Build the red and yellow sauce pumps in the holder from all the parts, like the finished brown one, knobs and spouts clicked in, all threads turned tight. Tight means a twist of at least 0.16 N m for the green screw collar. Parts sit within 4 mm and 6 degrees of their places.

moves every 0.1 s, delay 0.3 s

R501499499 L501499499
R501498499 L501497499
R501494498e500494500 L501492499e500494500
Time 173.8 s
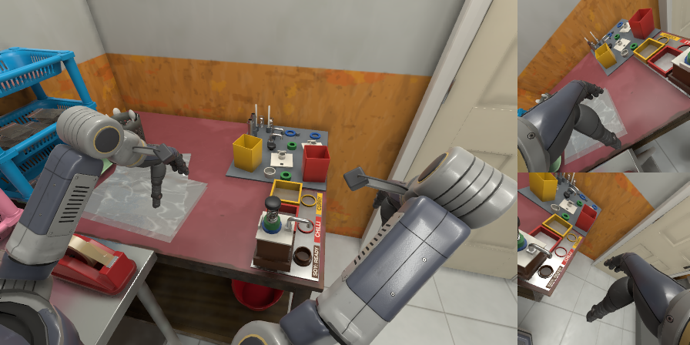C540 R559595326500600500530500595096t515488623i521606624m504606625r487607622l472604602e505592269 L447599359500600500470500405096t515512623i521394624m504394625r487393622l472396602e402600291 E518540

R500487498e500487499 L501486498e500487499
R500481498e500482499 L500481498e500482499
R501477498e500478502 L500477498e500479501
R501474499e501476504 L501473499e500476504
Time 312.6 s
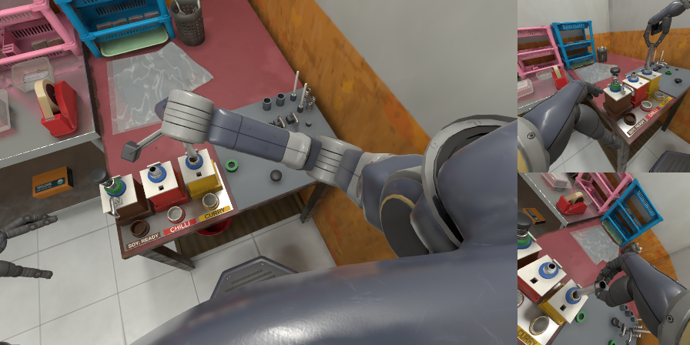C564 R454621336501599514439490579012t515532624i524559625m506560625r490543556l478542551e538611311 L384640273555579526508526404096t515512623i521394624m504394625r487393622l472396602e425622210 E478564

hold
R502500498
R503501497
R503502498
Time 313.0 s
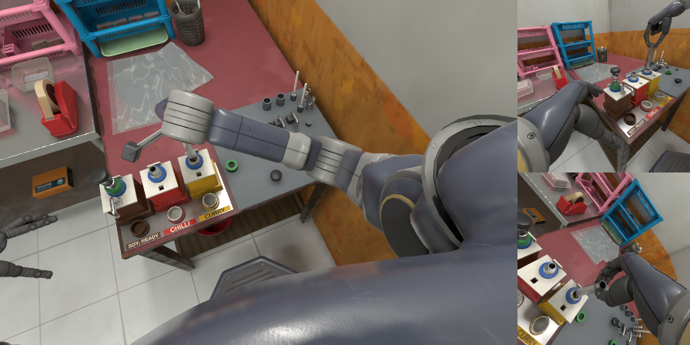C564 R454621336501599514439490579012t515532624i524559625m506560625r490543556l478542551e538611311 L384640273555579526508526404096t515512623i521394624m504394625r487393622l472396602e425622210 E478564

R502502499
R501503499
R501503499
R501504499
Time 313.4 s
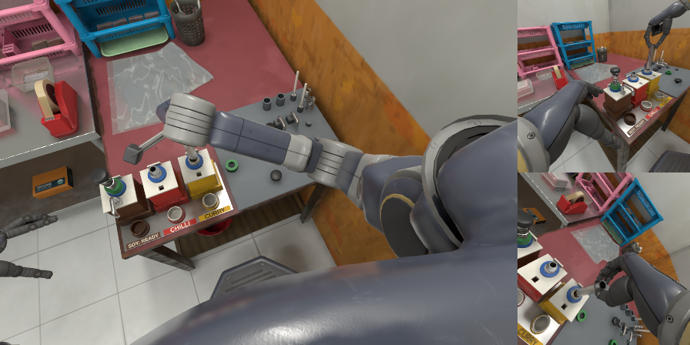C564 R454622335501599514439490579012t515532624i524559625m506560625r490543556l478542551e539611310 L384640273555579526508526404096t515512623i521394624m504394625r487393622l472396602e425622210 E478564

R500505499500500499500
R500503499
hold
hold
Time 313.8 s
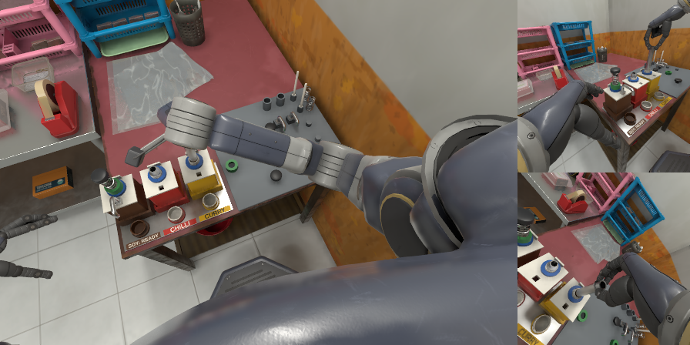C564 R454624335501599513440490579012t515532624i524559625m506560625r490543556l478542551e539612309 L384640273555579526508526404096t515512623i521394624m504394625r487393622l472396602e425622210 E478564

R501513498501500500500e505503496
R500527498501500499500
R500532499
R501531499
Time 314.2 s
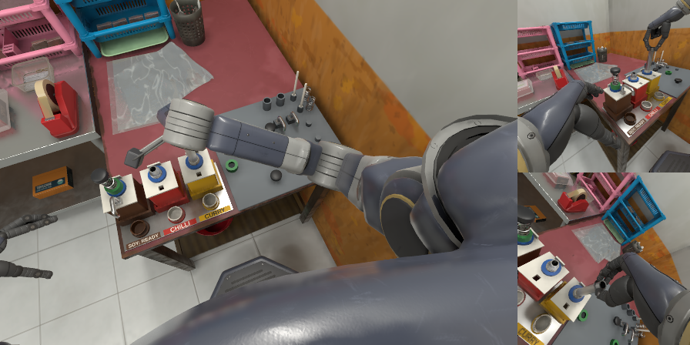C564 R454625335502599514439490579012t515532624i524559625m506560625r490543556l478542551e539612309 L384640273555579526508526404096t515512623i521394624m504394625r487393622l472396602e425622210 E478564

R501530499
R501528499
R501518499
R502507499e503500499
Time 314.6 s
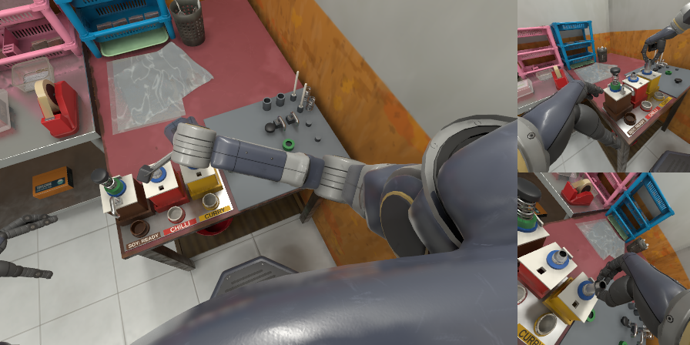C564 R453640335504599514439491579012t515532624i524559625m506560625r490543556l478542551e543616304 L384640273555579526508526404096t515512623i521394624m504394625r487393622l472396602e425622210 E478564

R502502499
hold
hold
hold
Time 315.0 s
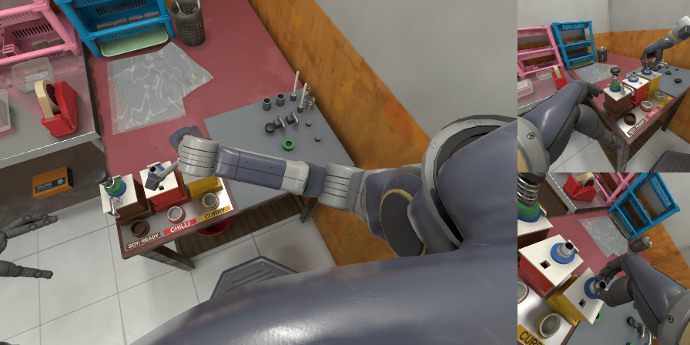C564 R454647335503599514439491579012t515532624i524559625m506560625r490543556l478542551e545618300 L384640273555579526508526404096t515512623i521394624m504394625r487393622l472396602e425622210 E478564

hold
Rt500506499i499497499m500498499
R501498499t500499500i500499500m500499500
Rt500499500i500502500m500502500
R501497500t500497500i500503500m500503500
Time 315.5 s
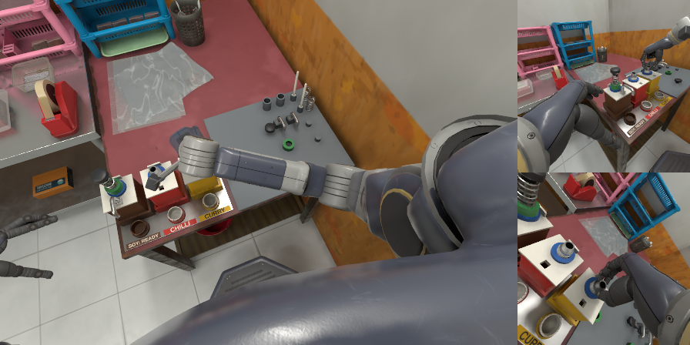C564 R454647335503599514439491579012t515532624i524559625m506560625r490543556l478542551e545618300 L384640273555579526508526404096t515512623i521394624m504394625r487393622l472396602e425622210 E478564

R501493500t500497500i500504500m500504500
R501491499t500494500i500507500m500506500r500499502l500499501
R501494499t500496500i500506500r500500504l500500503
Ri500505500r500499504l500499503
